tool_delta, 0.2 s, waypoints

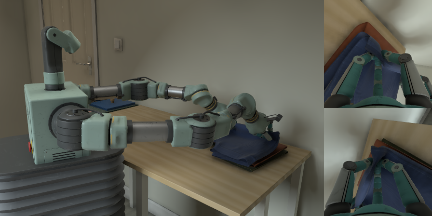R 447 435 1157, 62 67 41, -56 74 -37, 3, tips 0 -18 147, 5 1 146, -5 1 145. L 328 436 1291, 69 67 27, 63 -74 24, 2, tips 0 16 147, 4 -2 146, -5 -2 146. Base. Camera 519, 0 27 96, 100 -1 0

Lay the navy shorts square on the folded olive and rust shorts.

R500500502501500500519t500524487i473486477m526486479 L501500501499500500523t500475486i472516475m528515475 B500500500
